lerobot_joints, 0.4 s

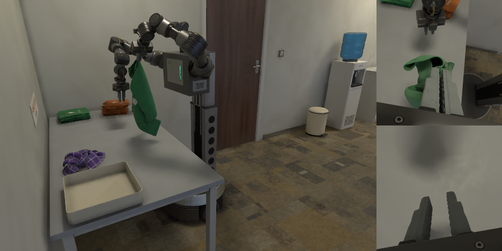R joints 115 22 -114 117 -71 11 75, 474 -181 992, 5 -7 -100, -96 -29 -3, 22. L joints 122 45 -79 108 -60 46 88, 444 125 1299, -4 -71 -70, -99 11 -5, 3. Torso joints 731. Base. Camera 1034 1542 1454, -51 -78 -36, -83 55 -2
{"right_j1.pos": 114.6, "right_j2.pos": 22.2, "right_j3.pos": -114.1, "right_j4.pos": 116.9, "right_j5.pos": -71.5, "right_j6.pos": 11.4, "right_j7.pos": 75.1, "right_grip.pos": 20, "left_j1.pos": 122.2, "left_j2.pos": 44.9, "left_j3.pos": -78.9, "left_j4.pos": 108.0, "left_j5.pos": -60.5, "left_j6.pos": 46.1, "left_j7.pos": 87.9, "left_grip.pos": 3, "t1.pos": 730.7, "forward.pos": 0.0, "left.pos": 0.0, "turn_left.pos": 0.0}

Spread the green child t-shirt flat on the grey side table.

{"right_j1.pos": 114.6, "right_j2.pos": 21.5, "right_j3.pos": -113.8, "right_j4.pos": 116.3, "right_j5.pos": -71.5, "right_j6.pos": 11.6, "right_j7.pos": 74.9, "right_grip.pos": 20, "left_j1.pos": 123.1, "left_j2.pos": 49.7, "left_j3.pos": -77.8, "left_j4.pos": 111.2, "left_j5.pos": -62.4, "left_j6.pos": 46.0, "left_j7.pos": 90.2, "left_grip.pos": 0, "t1.pos": 730.8, "forward.pos": 0.0, "left.pos": 0.0, "turn_left.pos": -3.2}
